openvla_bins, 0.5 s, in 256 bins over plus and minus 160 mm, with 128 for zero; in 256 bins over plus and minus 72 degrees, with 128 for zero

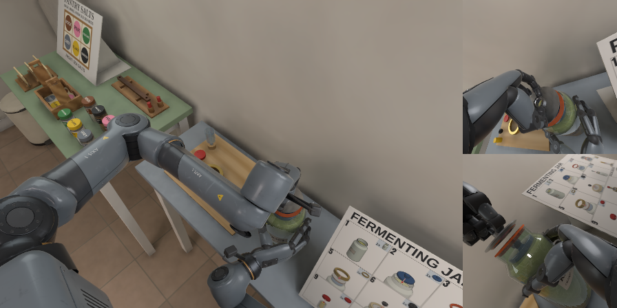R 137 174 781, 26 -70 67, 96 16 -21, 96, tips 17 -13 121, 29 109 122, 6 106 125, -18 105 121. L 131 104 721, 5 64 77, -39 72 -57, 11, tips 17 -27 108, 25 -63 109, 6 -45 64, -14 -42 56. Base. Camera 1630, -6 -63 -77

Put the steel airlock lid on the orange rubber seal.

128 128 128 128 128 128 238 128 128 128 128 128 127 128 128 128 128 128 128 130 134 134 128 128 127 0 128 128 128 128 128 128 128 128 128 128 128 128 128 128 128
